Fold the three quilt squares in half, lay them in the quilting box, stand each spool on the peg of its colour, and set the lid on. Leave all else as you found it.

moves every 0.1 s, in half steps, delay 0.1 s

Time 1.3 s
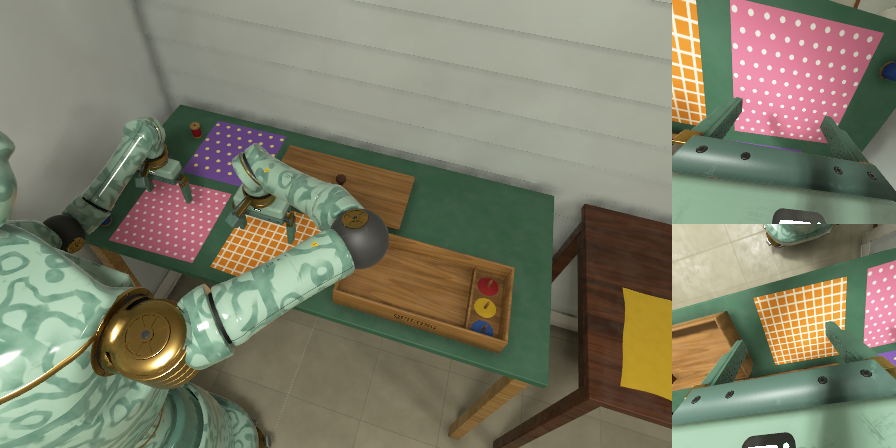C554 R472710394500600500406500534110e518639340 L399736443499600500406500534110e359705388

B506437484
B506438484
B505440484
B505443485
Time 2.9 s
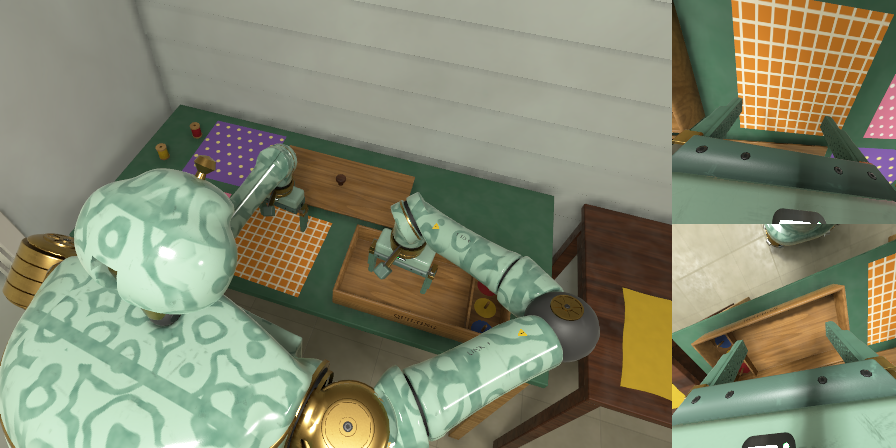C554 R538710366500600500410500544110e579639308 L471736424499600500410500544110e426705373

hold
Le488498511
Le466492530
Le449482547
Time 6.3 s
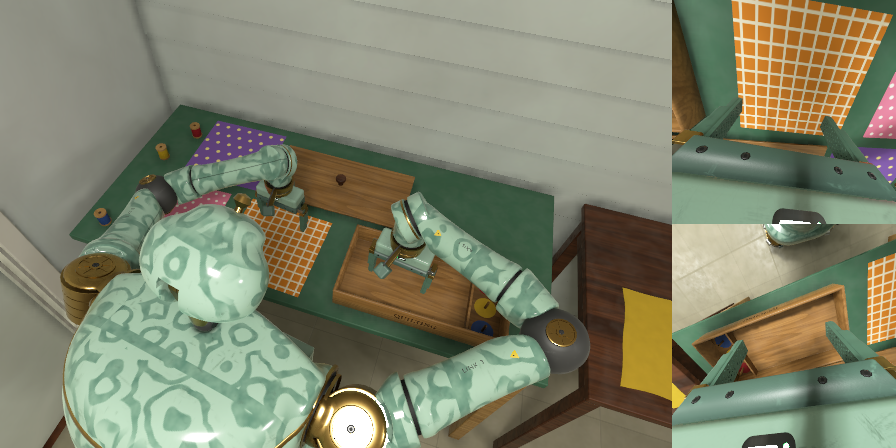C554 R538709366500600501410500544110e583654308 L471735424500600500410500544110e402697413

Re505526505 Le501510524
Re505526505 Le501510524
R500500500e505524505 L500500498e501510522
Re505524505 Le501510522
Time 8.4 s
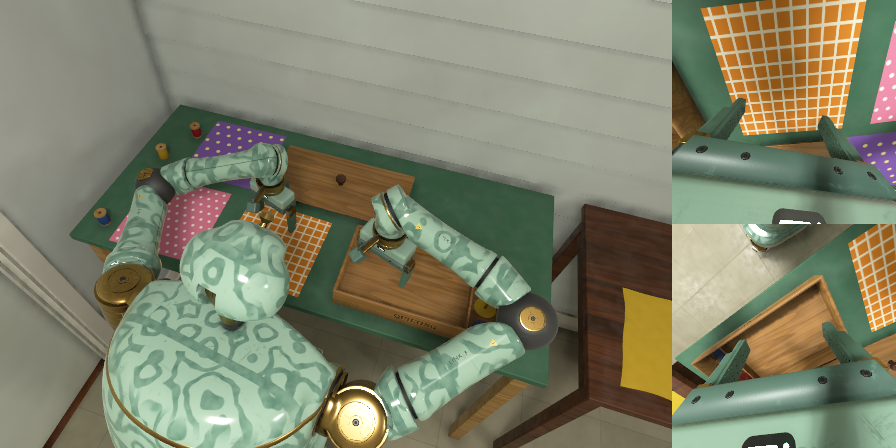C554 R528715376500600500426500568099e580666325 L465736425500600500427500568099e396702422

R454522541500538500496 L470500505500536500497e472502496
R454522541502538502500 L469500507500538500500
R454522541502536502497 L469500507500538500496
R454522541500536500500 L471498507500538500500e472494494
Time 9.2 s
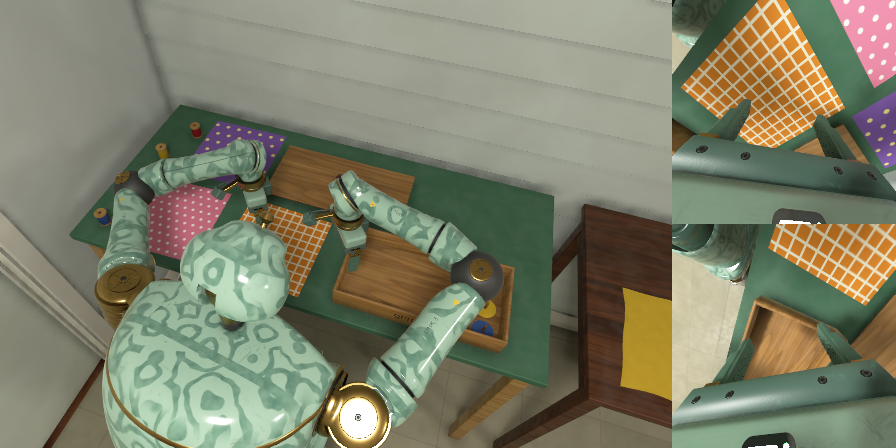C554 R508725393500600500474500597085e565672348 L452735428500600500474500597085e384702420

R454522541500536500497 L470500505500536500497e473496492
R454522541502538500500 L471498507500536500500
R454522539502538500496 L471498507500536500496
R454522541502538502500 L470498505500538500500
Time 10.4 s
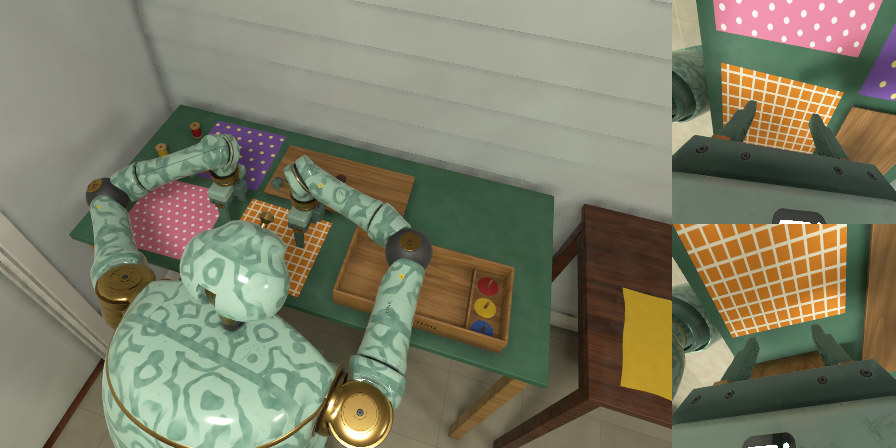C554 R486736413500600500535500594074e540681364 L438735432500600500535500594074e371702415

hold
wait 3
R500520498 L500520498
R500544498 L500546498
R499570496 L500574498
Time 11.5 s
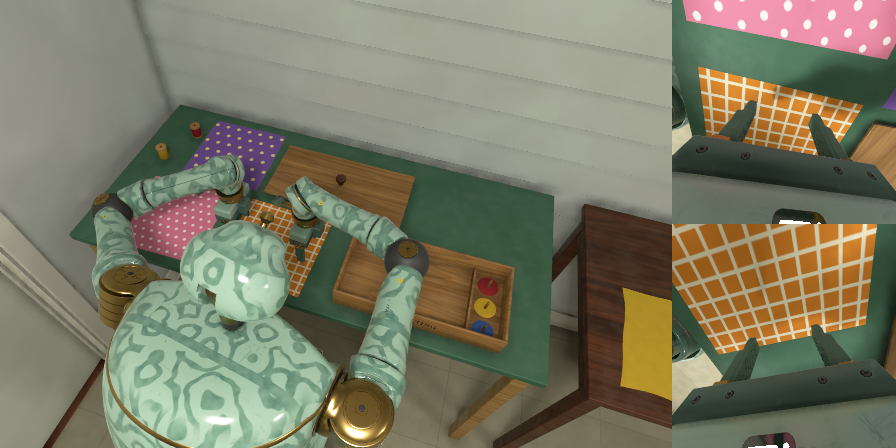C554 R486755413500600500535500594074e541694365 L438756431500600499535501594074e370717411

R500528498 L500526498
R500510498500500500500 L500512498
R500504498
L500502500
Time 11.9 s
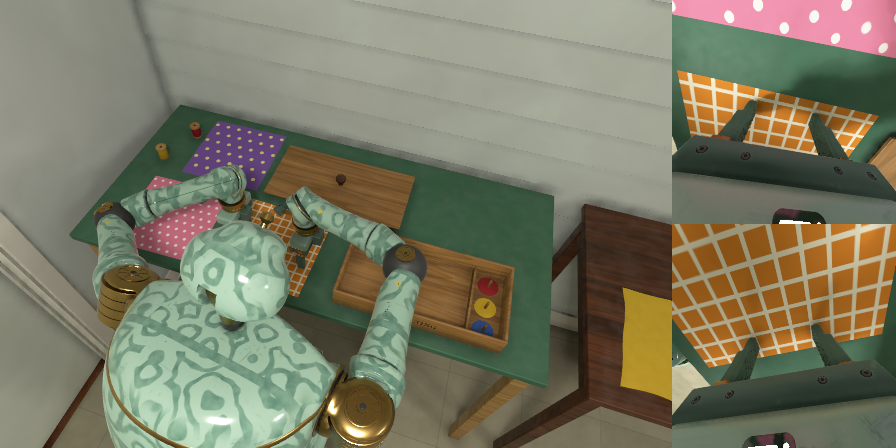C554 R486760413500600500535500594074e541696365 L438761431500600500535500594074e370719410

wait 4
R500504498498500500492 L500504500500500500492
hold
L500504500500500500492
R500506498498498500492
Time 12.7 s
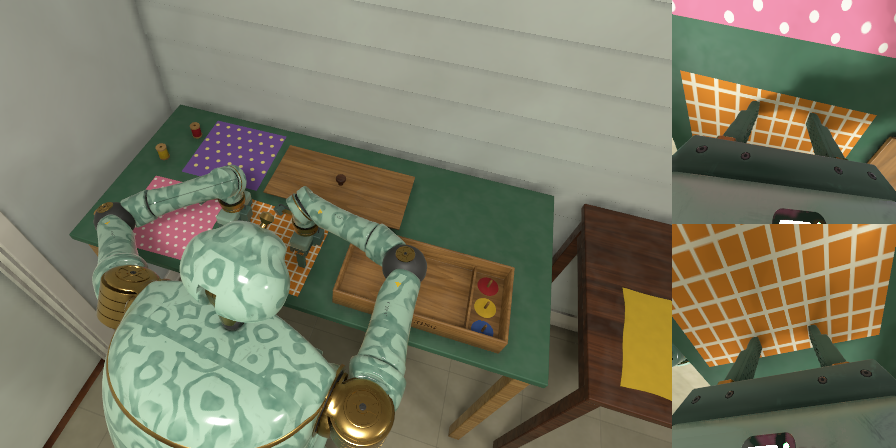C554 R486760413500600500535500594067e541696365 L438761431500600500535500594060e370719410

L500504500500500500492
R500504498498500500492
L500504500500500500492
R500504498498500500492
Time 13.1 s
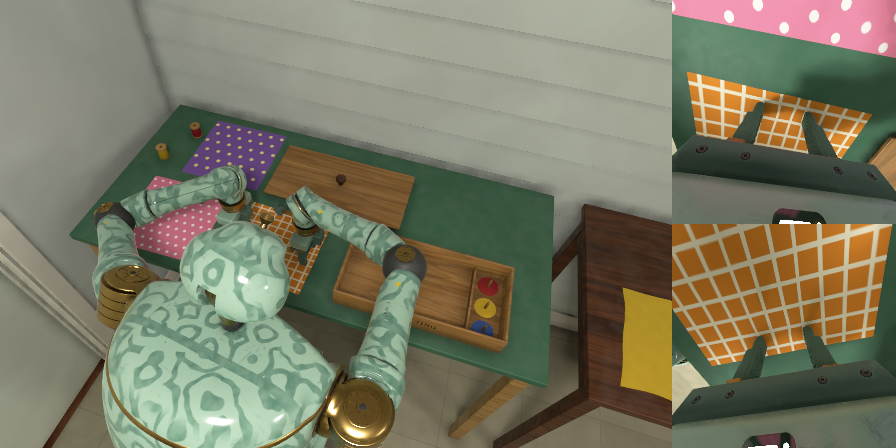C554 R486760413500600500535500594052e541696365 L438761431500600500535500594046e370719410

L500504500500500500492
R499506496498500500492
L500502500500500500492
R499504496498500500492 L500504500
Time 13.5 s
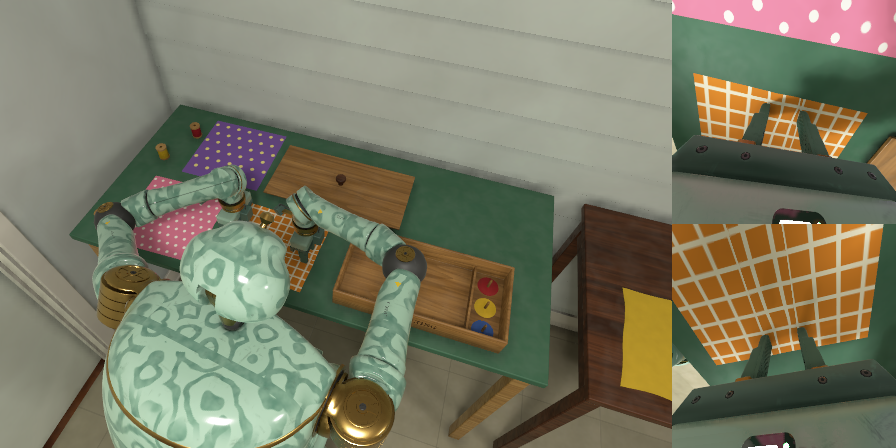C554 R486760413500600500535500594038e541696365 L438761431500600500535500594032e370719410

L500504500500500500492
R500506498498500500492
L500504500500500500492
R500504498498500500492
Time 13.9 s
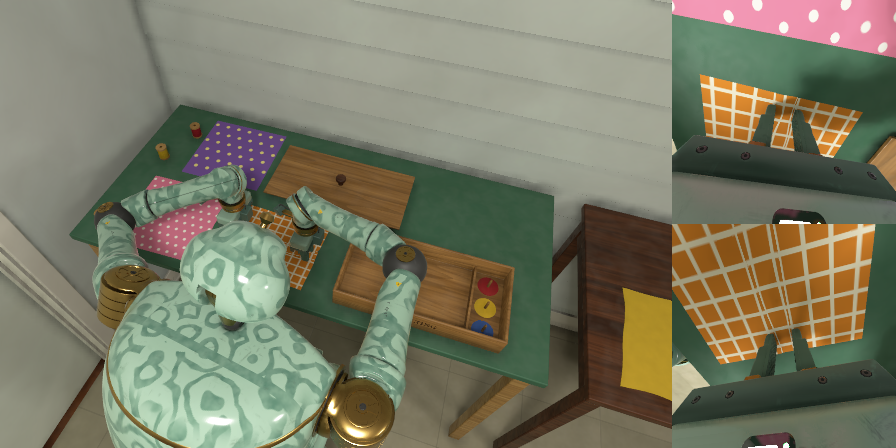C554 R486760413500600500535500594023e541696365 L438761431500600500535500594024e370719410

L498504500500500500492
R500506498500500500493
L500504500500500500496
R499504496498500500497
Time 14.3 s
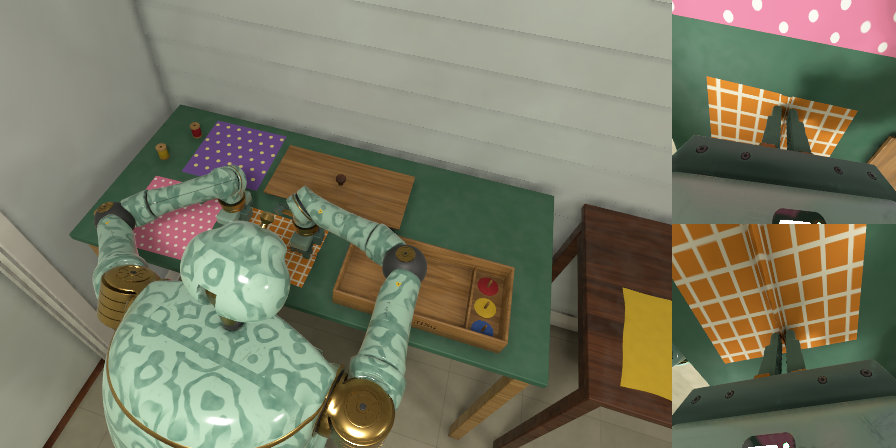C554 R486760413500600501535500594008e541696365 L438761431500600500535500594002e370719410

L500504500500500500497
R500506498498500500497
hold
hold
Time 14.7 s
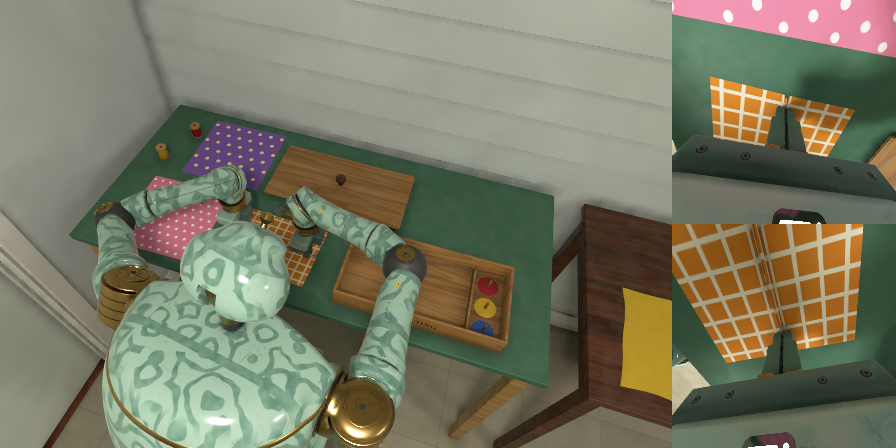C554 R486760413499600500535500594002e541696365 L438761431500600500535500594001e370719410

R500504498
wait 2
R500498498 L500498498
R500488498 L498488498
R500470500 L498470500
R500454500 L500454498
R500436500 L500438498
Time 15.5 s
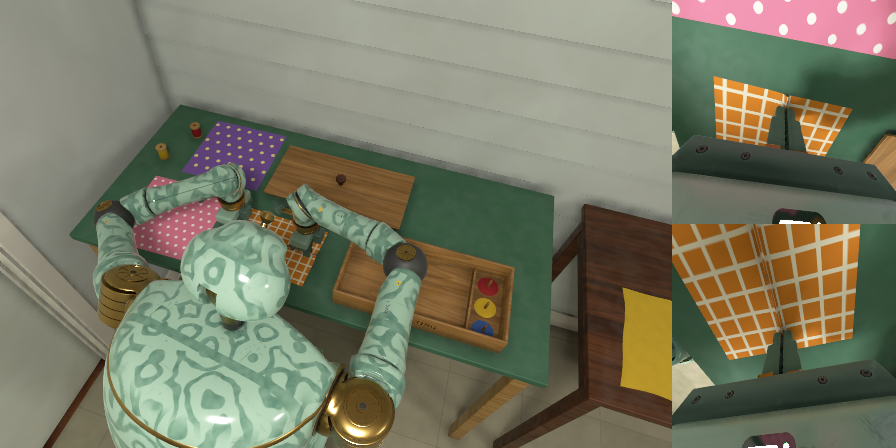C554 R486756413499600500535501594002e541693365 L438757431500600500535500594001e370715411

R500426498 L500426500
R500418498 L500416500
R500414500 L500414498
R498412500 L500412498
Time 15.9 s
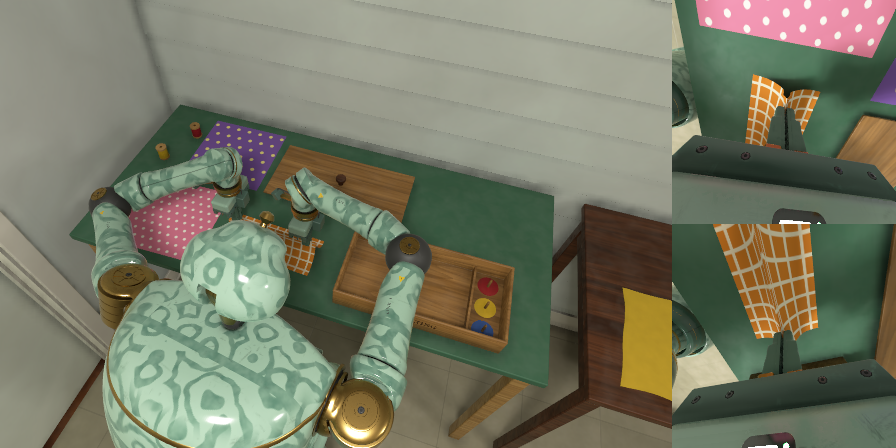C554 R486740413499600500535501594002e541682364 L438741431500600501535499594001e371704414

R498412500 L500412500e506428509
R500414498 L500414500e505422505
R500422498 L500422498498500500500e504426501
R500440500 L500440498e502440498
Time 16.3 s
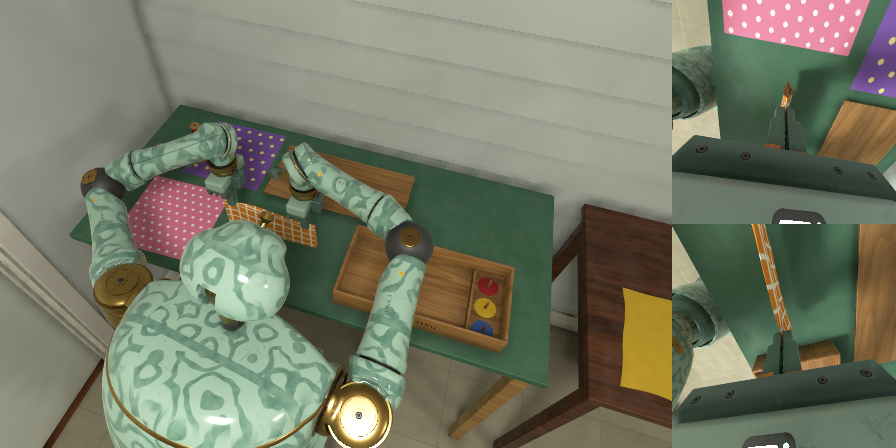C554 R486722413500600499535501594002e538670363 L438722431500600500535500594001e372688416

R500462500 L500462500e503458497
R500482498 L500482500
R500494498
L500500498
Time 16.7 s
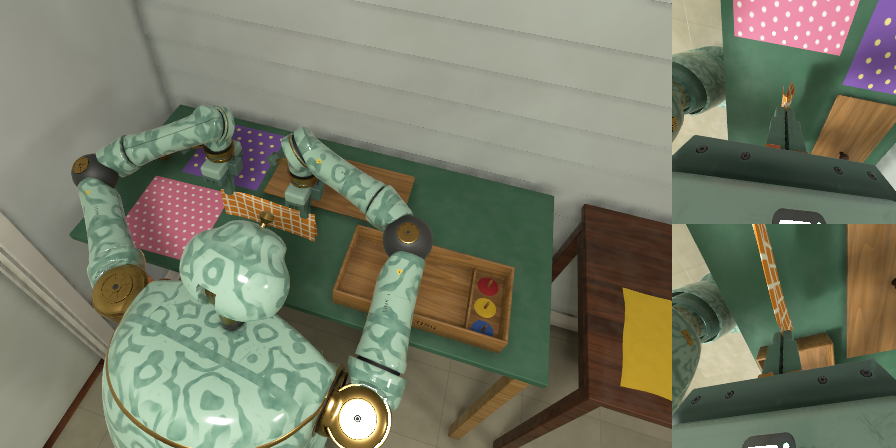C554 R485715413500600499535501594002e537667362 L438715431500600499535501594001e372683415

R500498500502500500500
hold
hold
hold
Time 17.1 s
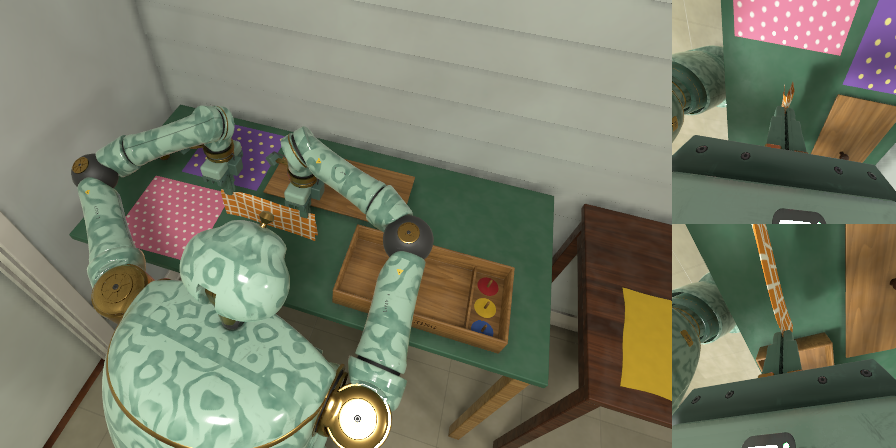C554 R485714413500600500535500594002e537667362 L438715431500600499535501594001e372683415

hold
R512500491 L514498491
R530500481 L530498481
R556500467 L556500467
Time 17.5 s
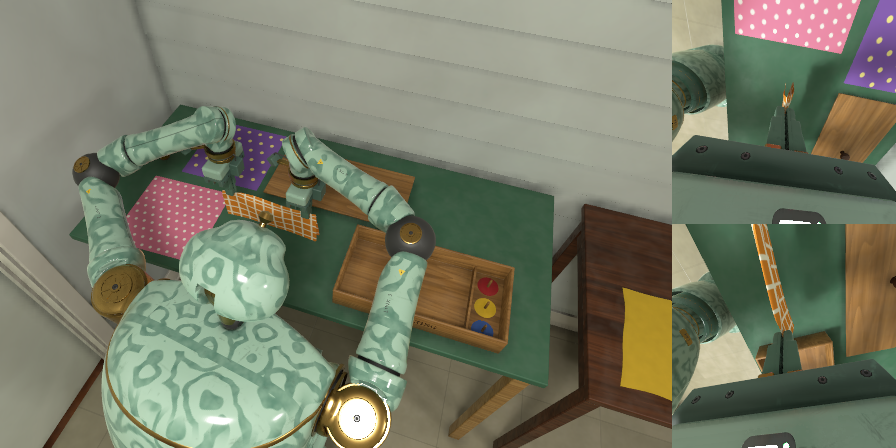C554 R488715411500600500534500594002e541667360 L441715430500600499535501594001e374682416

R578500455 L576500456
R591500448e588506453 L590498446
R594500446498498498500e588510445 L594498444500498500500
R594500446e580504438 L594500444
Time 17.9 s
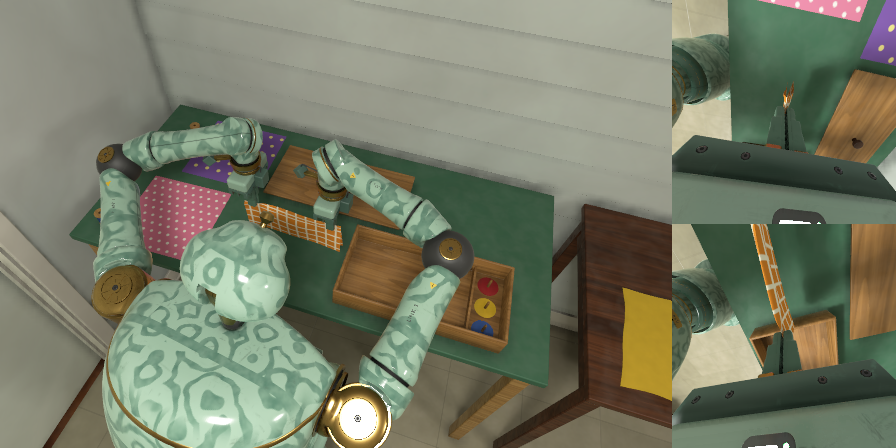C554 R507715401500600500534500594002e559668351 L459716419499600500535501594001e390679421

R596500445 L594500444
R596498443 L593500442
R596500443 L594500444
R594500446 L594500446500498498500e601494491
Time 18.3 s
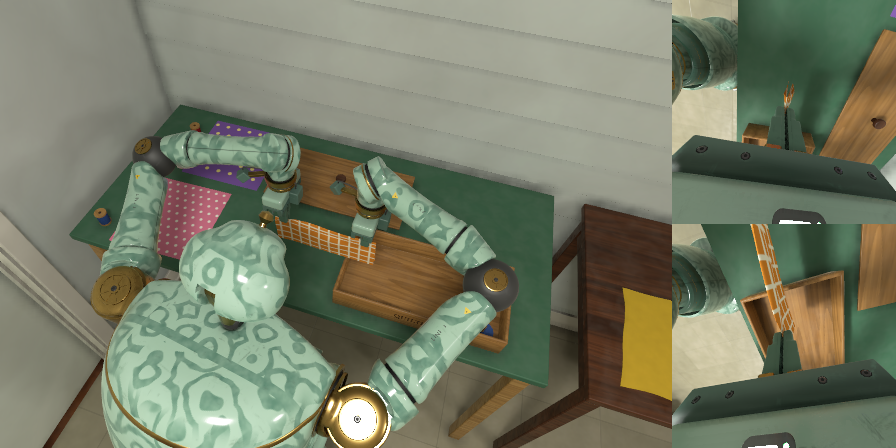C554 R527715390500600500534500594002e575669335 L479716408499600500534501594001e410675421

R594498446500498500500 L594500444e601496485
R596498445 L596500443e601494477
R596500445 L596500443502498498500e600494469
R596500445 L596500443e598496461
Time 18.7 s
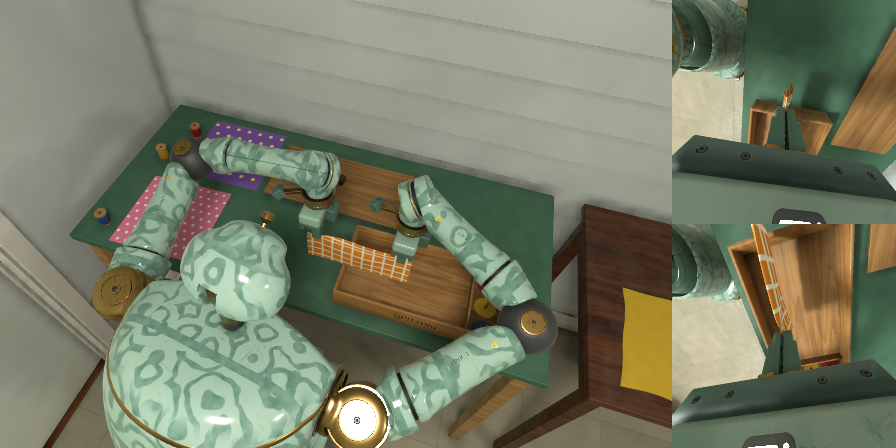C554 R548715379500600501533500594002e585671316 L500716396499600500533500594001e432673416

R592500446498498498500 L592500444e595500456
R590504446 L590504446
R583512452 L583512452
R560532466 L562532465
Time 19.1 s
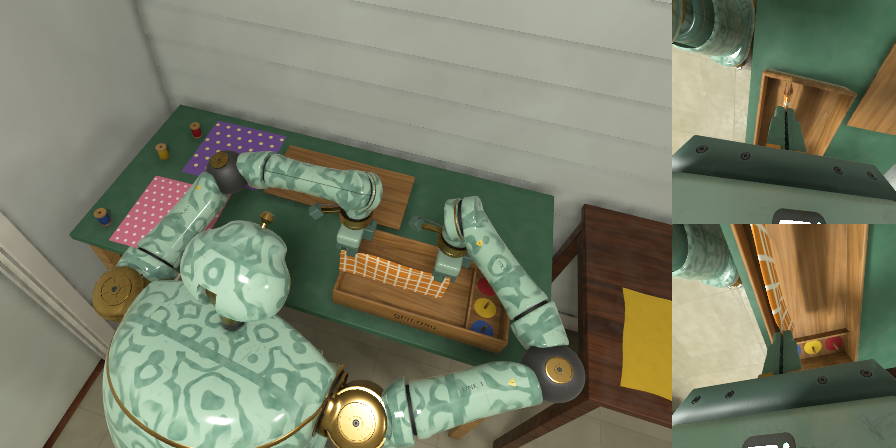C554 R567716368500600500532500595002e590673300 L519717384499600500533500595001e451673406

R538554479 L539554481
R520570497 L518570500500498498500
R511572514 L509574514
R511566530 L509568531500500500500
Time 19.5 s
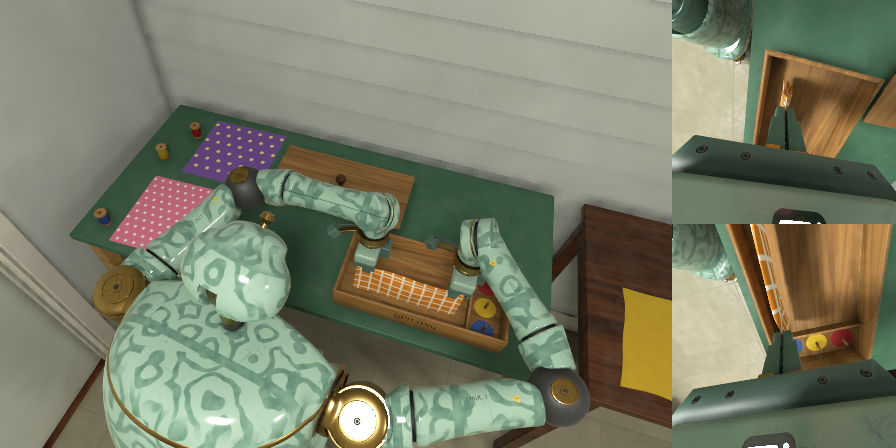C554 R573730367500600499532501595002e591680297 L525731383500600500532500595001e456683405

R514558544 L515558546
R516554552 L516552554
R518552553 L516552554
R518552553 L516554554
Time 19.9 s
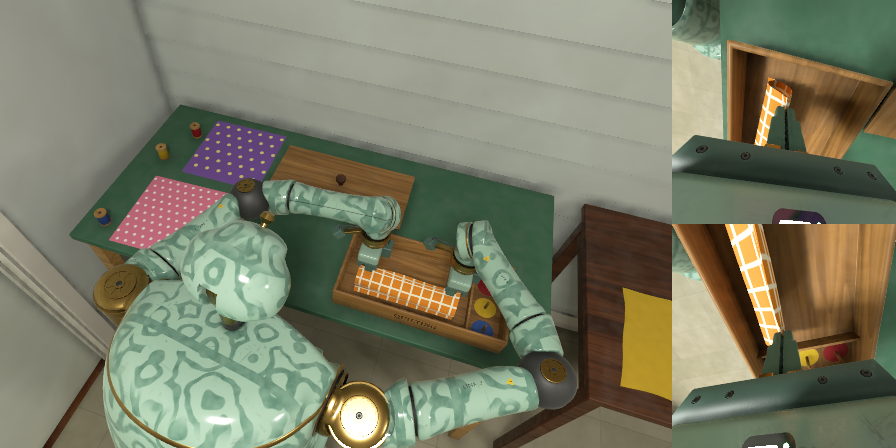C554 R577742377500600499532501595002e591684306 L528743394499600500532501595001e457693404

R518554551 L518554553
R517552549 L516552552
R517548547 L515548548
R512536536 L512534536
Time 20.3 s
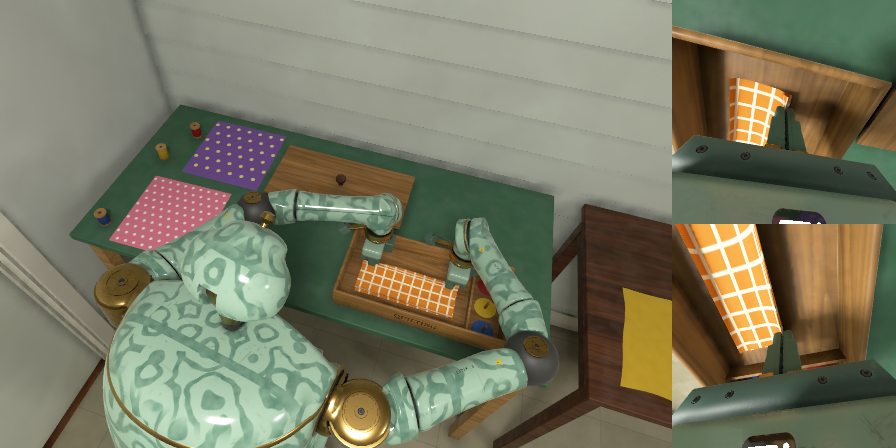C554 R580754388500600499532501595002e588689316 L532755404499600500532501595001e460700401

R507522523 L508520525
R503506512 L502508510
hold
hold
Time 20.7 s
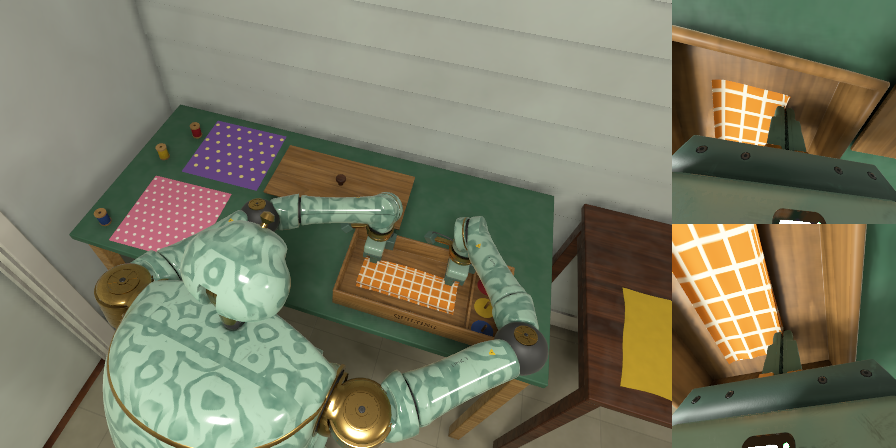C554 R581757392500600500532500595002e587691320 L533758408499600500532500595001e461702400

R500500498 L500498500
hold
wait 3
R500496498 L498498498
R498496498
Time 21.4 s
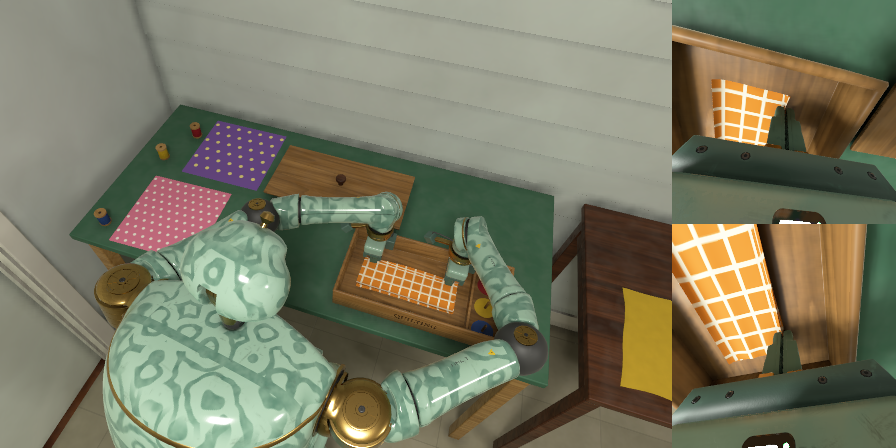C554 R581757391500600500532500595002e587691319 L533758408499600500532500595001e461702400

hold
hold
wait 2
R500498498500500500518 L498498498500500500518
hold
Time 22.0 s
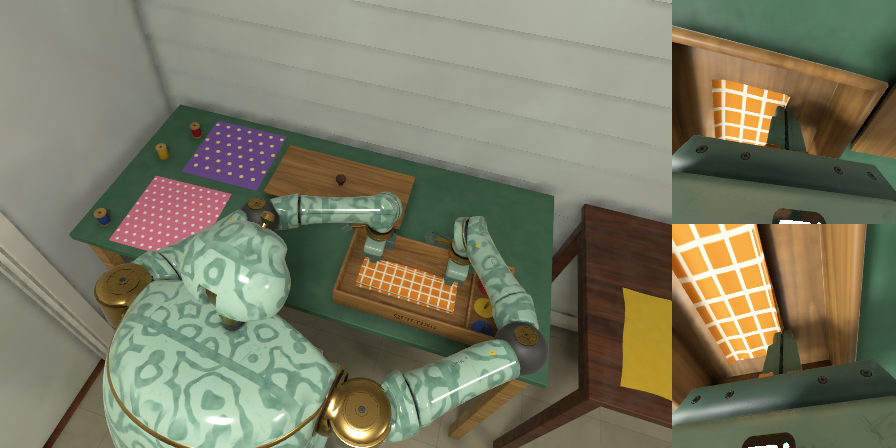C554 R581757391500600500532500595002e587691319 L533758408499600500532500595001e461702400

hold
hold
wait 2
R500498502 L500498502
R502496508 L503496505
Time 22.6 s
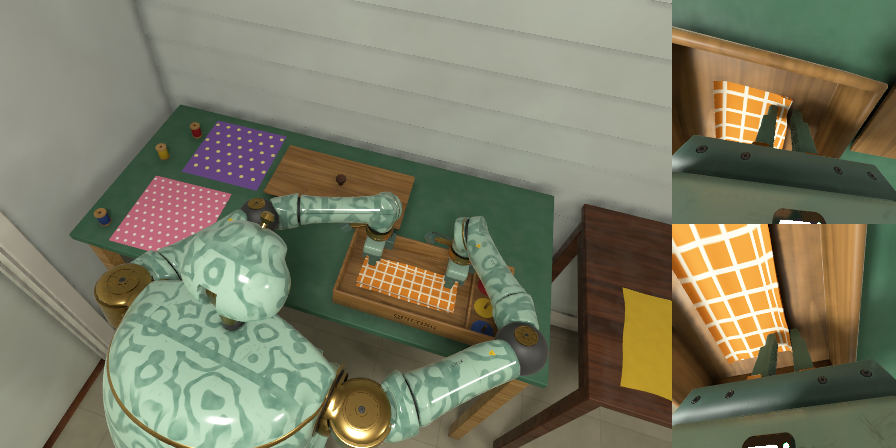C554 R581757391500600500532500595020e587691319 L533758408499600500532500595019e461702400

R503488514 L505486511
R504474516 L506470515
R503452514 L505450513
R502430508 L501428506
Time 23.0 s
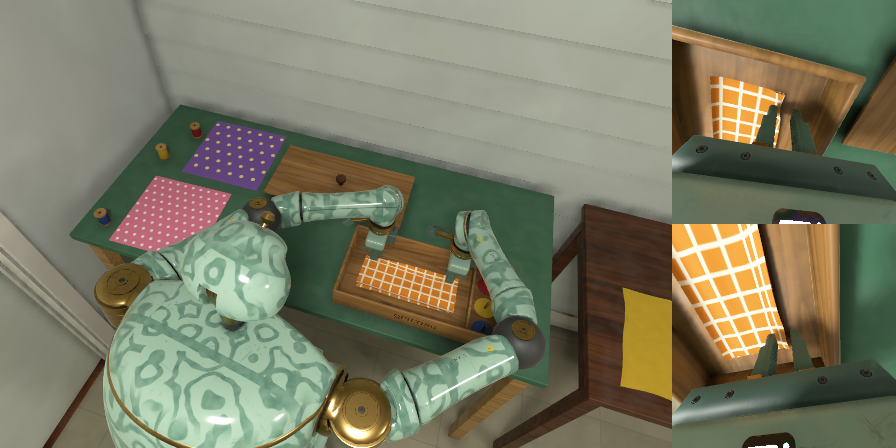C554 R582751395500600500532500595020e586688322 L534752411499600500532500595019e463698399

R493422506502500500504 L493420506500500500504
R482426510 L482426512500502500500
R467444526500502500509 L470446531500504500509
R451470546498506498500 L456470557500506500500
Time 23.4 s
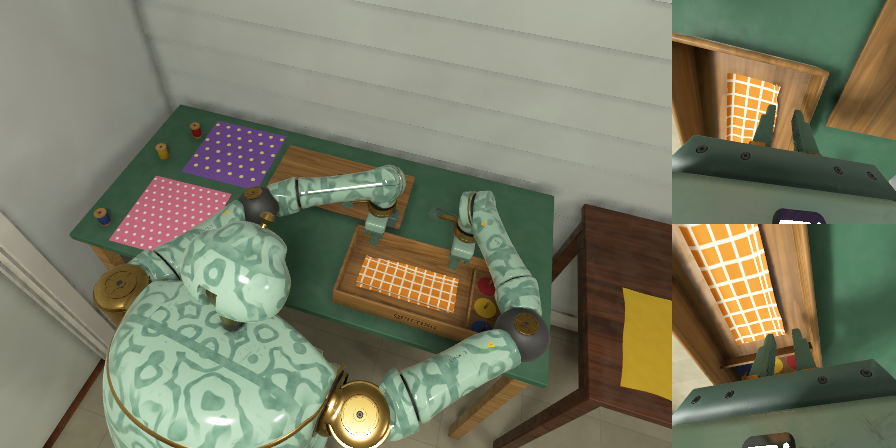C554 R580738396500600501532499595033e585682323 L532738413499600500533500594033e462692400

R442488559500510498509 L445488574500508500509
R437496566500510500500 L440496579500510500500
R435498566500508500510 L440498579500510500510
R433500567502508500500 L441498581500508500500
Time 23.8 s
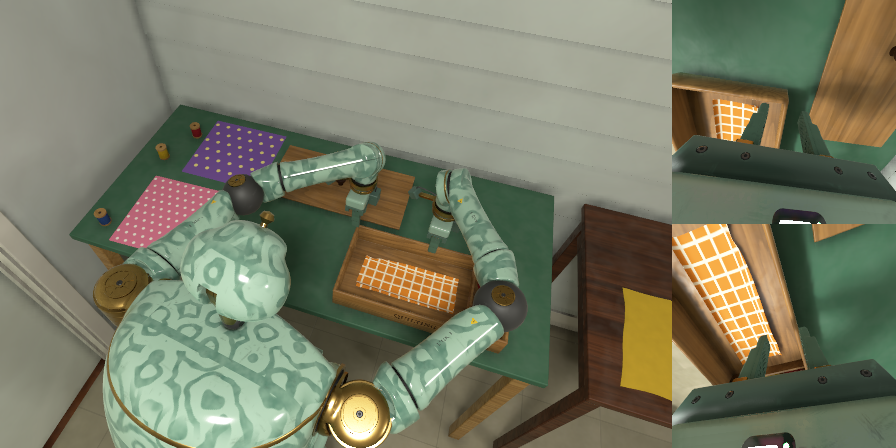C554 R565735411500600499539501592052e575680339 L518735431500600500540500592052e450691410

R433500567502510500510 L441500581500508500510
R435498566502510500500 L441498581500510500500
R437498564502508500509 L440498579502510500509
R439498563502508500500 L442496577502508500500
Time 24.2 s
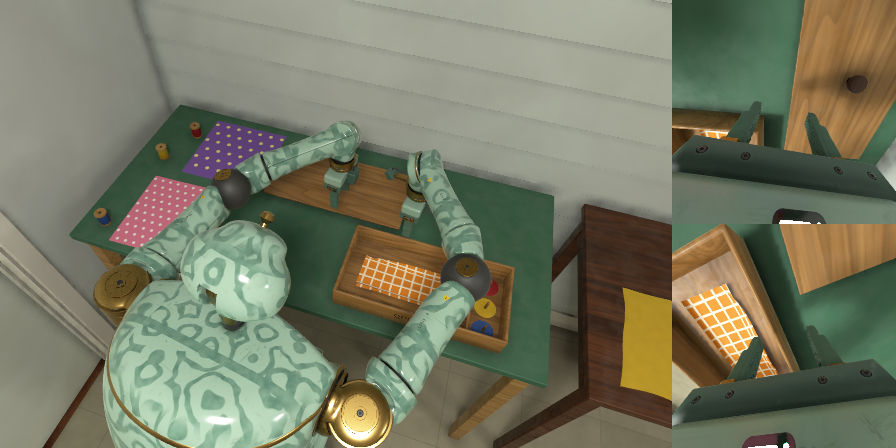C554 R551735425500600500545500589071e561681353 L506735449500600500546500589071e443692414

R449498553502508500503 L453498564500506500503
R463498537 L469498544500504500500
R480498519 L483498522502502500500
L494496508
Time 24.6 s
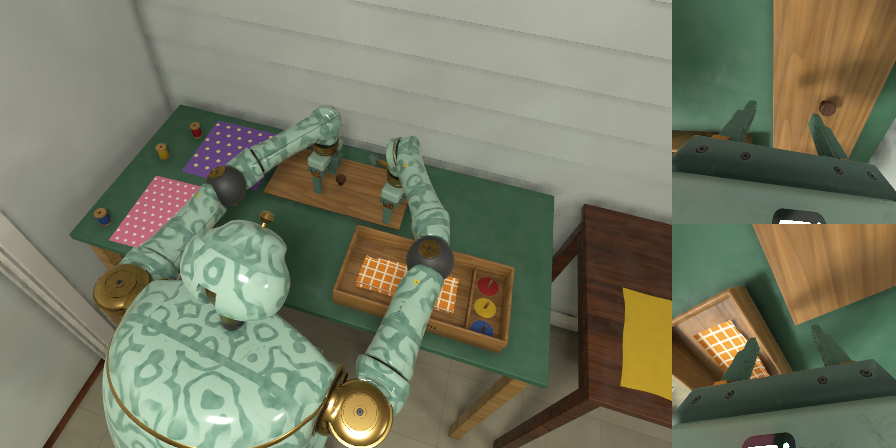C554 R543735434500600500549500587074e549682361 L498735459500600500549500587074e442691415

R498498500500502500500
hold
hold
hold
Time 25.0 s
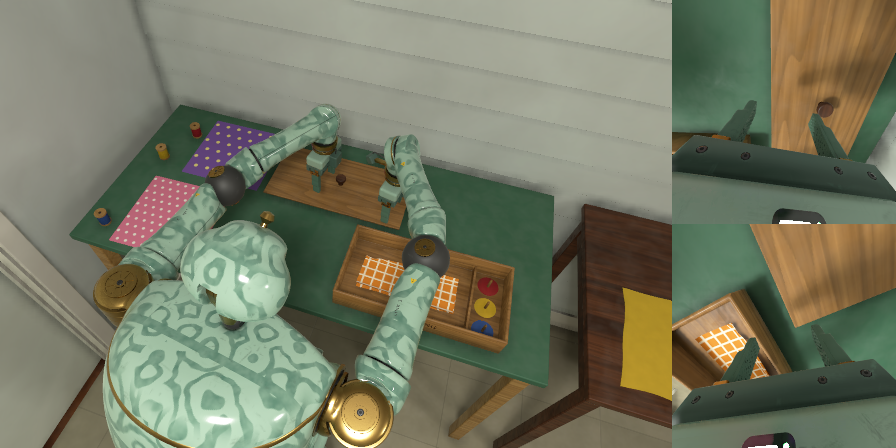C554 R542735434500600500549500587074e548682361 L498735459500600500549500587074e442691415

B500501500
B502504502
B504509504
R498500500 B505515506
B507519507
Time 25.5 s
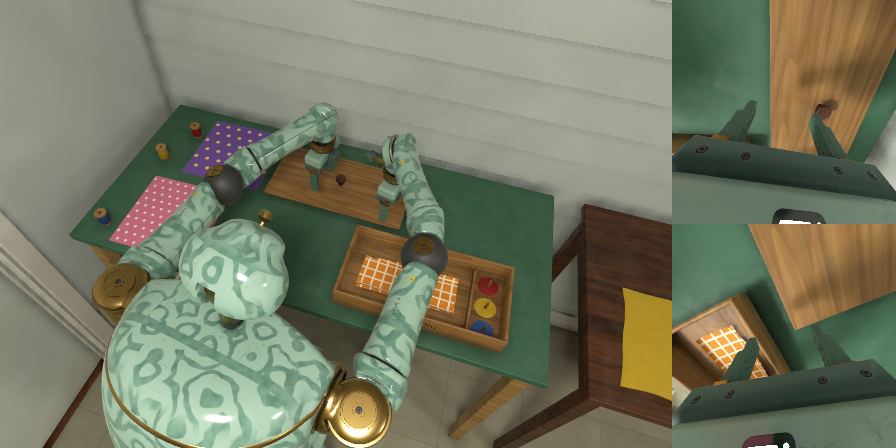C554 R540735437500600500549500587074e545682365 L495735462500600500548500588074e438691418

B509523509
B510527511
B511532512
B512535513
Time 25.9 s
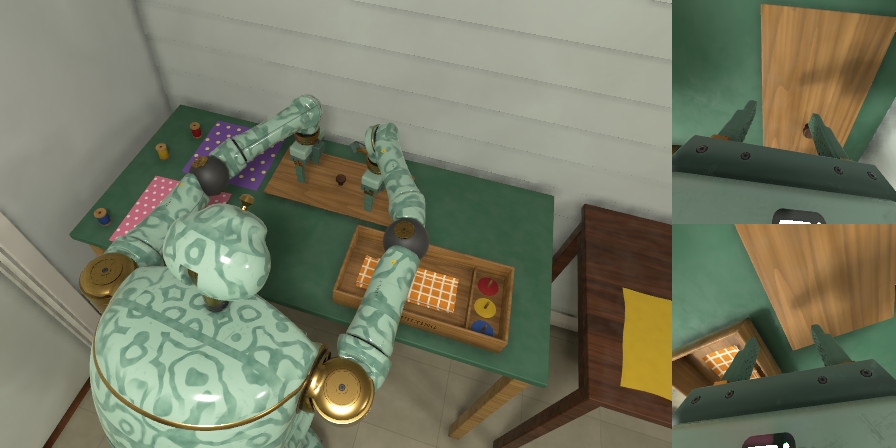C554 R528735447500600500546500589074e535682377 L482735471500600500546500589074e425691426

B514538515
B514539516
B515541516
B515542516
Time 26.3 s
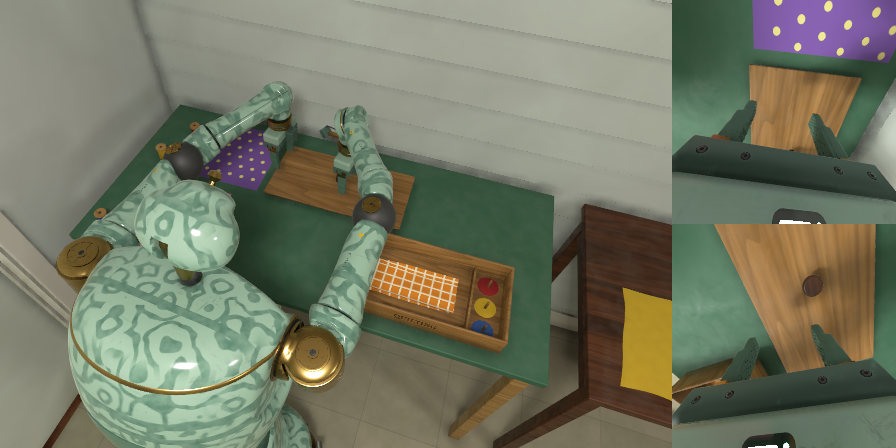C554 R509735463500600500542500591074e518682393 L462735485500600500542500591074e407691438

B515542517
B515542517
B515543517
B515542516
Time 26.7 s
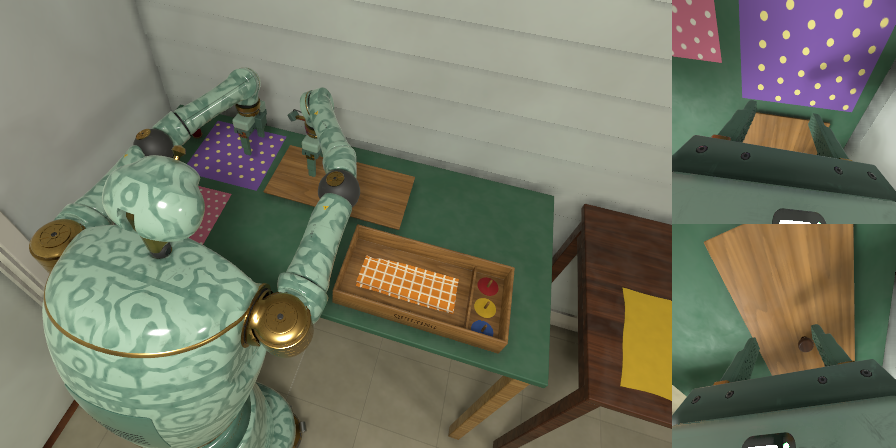C554 R486735480500600500537500593074e499682411 L439735499500600500537500593074e386691449

B514539515
L502498498 B513536514
B512533513
B511530512
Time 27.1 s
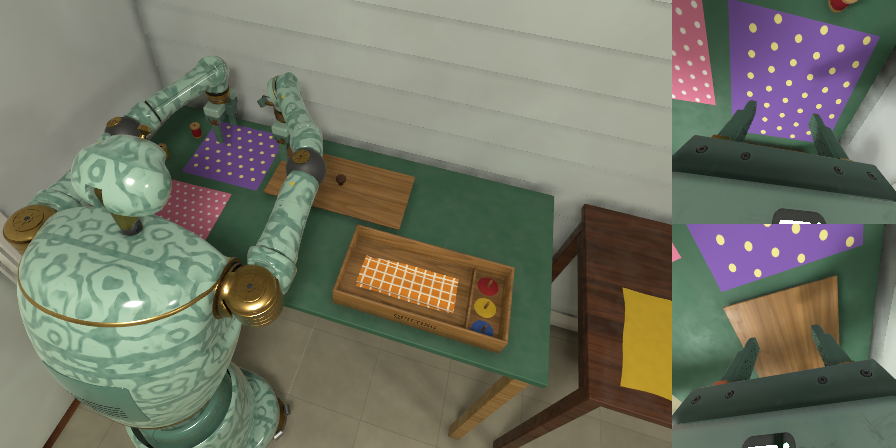C554 R466735494500600500533500594074e482682425 L417735511500600500533500594074e367691459

B510526510
B508522509
B506517507
B504512505
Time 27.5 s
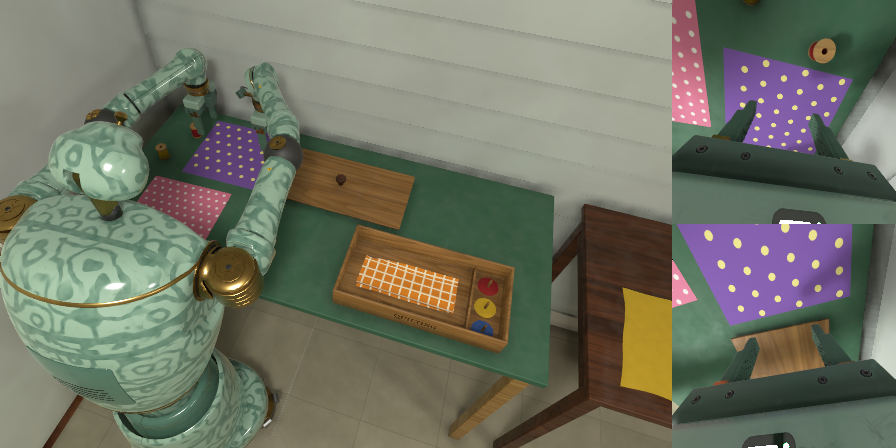C554 R452735503500600500531500595074e472682433 L403736519500600500530500595074e356691464

B503508503
hold
hold
hold
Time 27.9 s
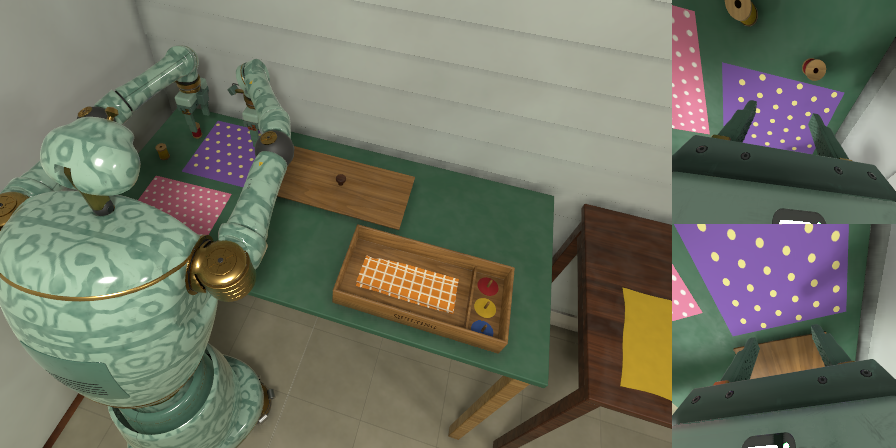C554 R448735505500600500530500595074e469682435 L399736520500600500529500596074e353691465

hold
hold
R498520498 L500520500
R498542498 L500546500
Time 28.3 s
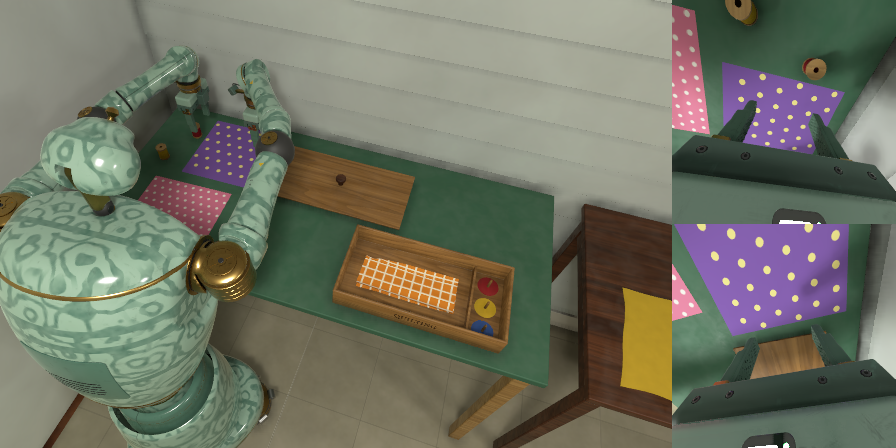C554 R448736505500600500530500595074e470683435 L399736520500600500529500596074e353692465

R496568499 L500574500
R496584499 L500590502
R495582497 L500586500
R497568497 L500568500
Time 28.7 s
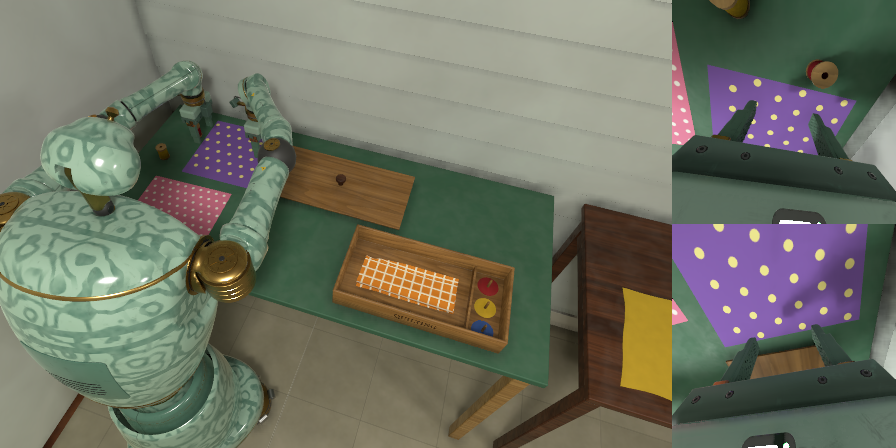C554 R447751505500600500530500595074e470692435 L399752520500600500529500596074e353702465

R498544498 L500544500502502500500
R500526498 L502526498
R500512498 L500510498
R500504498 L500504498
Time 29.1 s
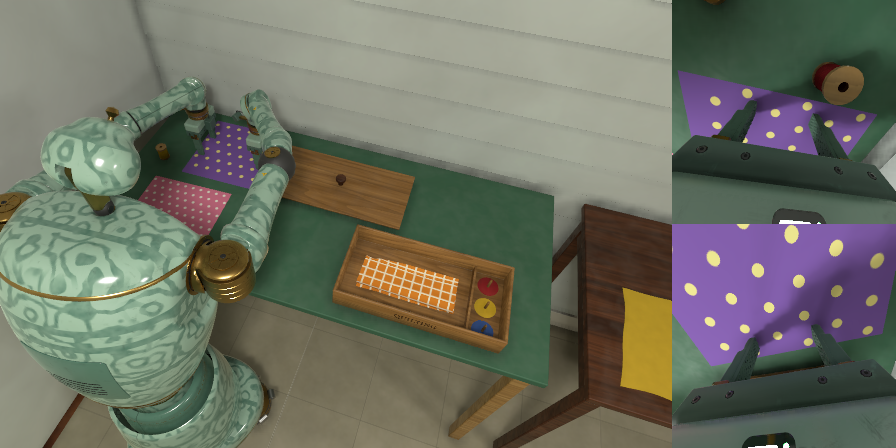C554 R447760504500600500530500595074e469696435 L399761521500600500530500595074e354705464

hold
hold
hold
R500504498498500500500 L500504500498498500500
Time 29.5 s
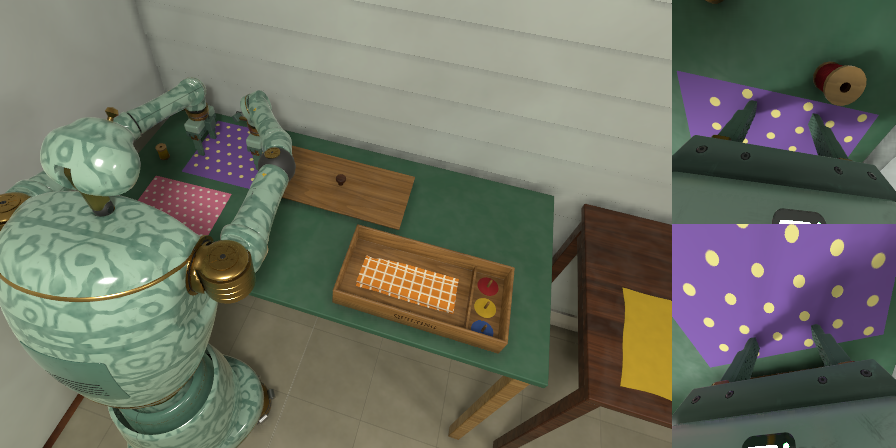C554 R447760504500600500530500595074e469696435 L399761520500600500530500595073e354705464

hold
R500506498
hold
L498506498
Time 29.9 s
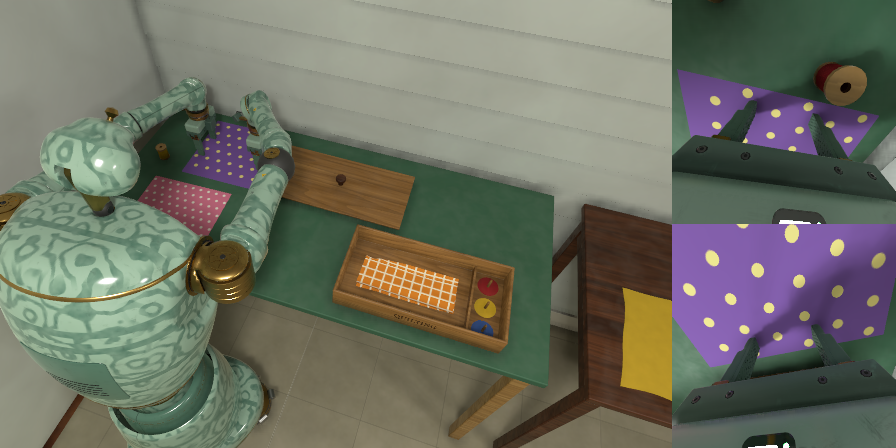C554 R447760504500600500530500595074e469696436 L400761520500600500530500596073e355704464

hold
hold
hold
hold
R500504498500500500492 L500506500498500500492
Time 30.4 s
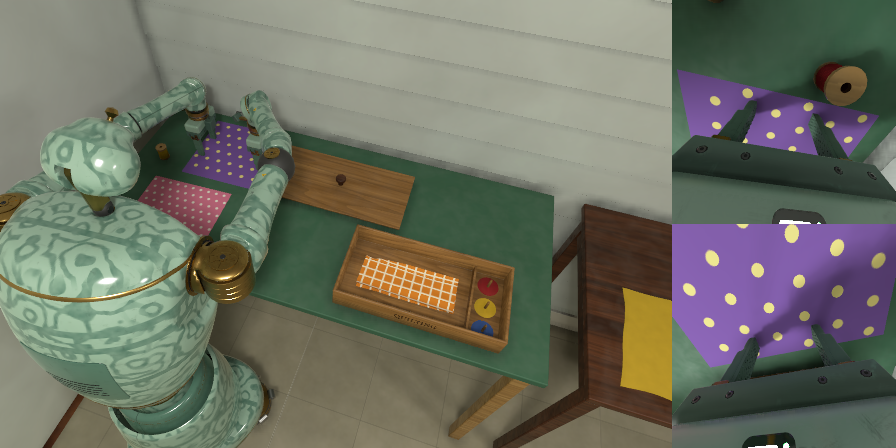C554 R447760504500600500530500595074e469696436 L399761520500600500530500596073e355705464

hold
R502504500500500500492 L500504498498500500492
L497504497498500500492
R502506500500500500492 L498506498498500500492
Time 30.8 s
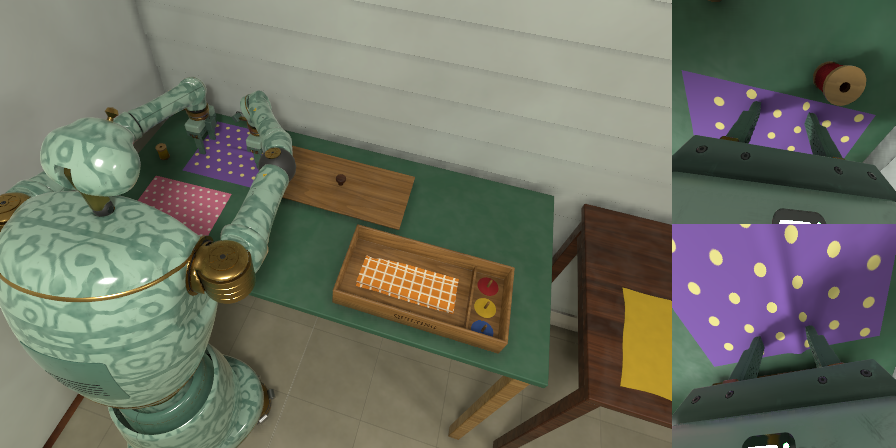C554 R447760504500600500530500595059e470696435 L400761521500600500530500595058e355704464

L498506498498500500492
R500504500500500498492 L498506498498500500492
L497506497498500500492
R500506500500500500492 L497506497498500500492
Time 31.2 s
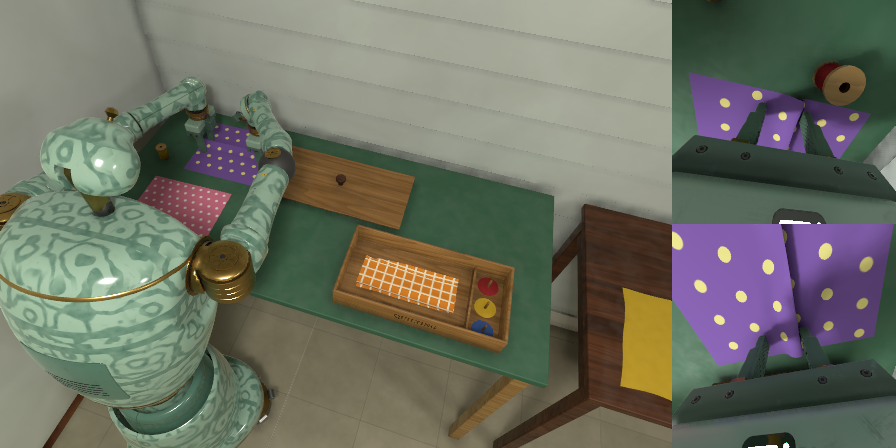C554 R447760504500600500530500595045e469696436 L400761521500600500530500595044e355704464

L500506498498500500492
R502506500500500500492 L500506498498500500492
L500506498498500500492
R502504500500500500492 L498506498498500500492
